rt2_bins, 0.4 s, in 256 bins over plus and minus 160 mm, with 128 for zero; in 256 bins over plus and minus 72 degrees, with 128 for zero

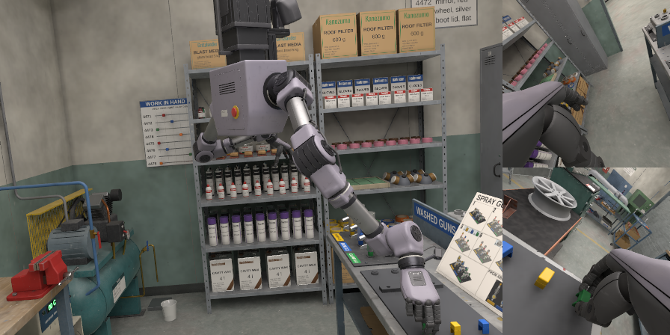R 31 -724 35, 0 0 -100, -55 -83 0, 15, tips 15 32 124, 22 62 125, 5 62 125, -11 40 62, -27 38 56. L 401 363 322, 0 0 -100, -100 0 0, 96, tips 15 12 123, 26 -105 124, 5 -106 125, -16 -106 122, -40 -102 103. Base. Camera -787 -1333 583, 50 86 -13, 86 -51 -8

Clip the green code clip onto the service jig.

0 136 134 151 128 128 128 254 128 128 128 128 128 128 128 128 128 128 129 125 128 129 125 128 128 128 128 128 128 0 128 128 128 128 128 128 128 128 128 128 128 128 128 128 128 128 128 128
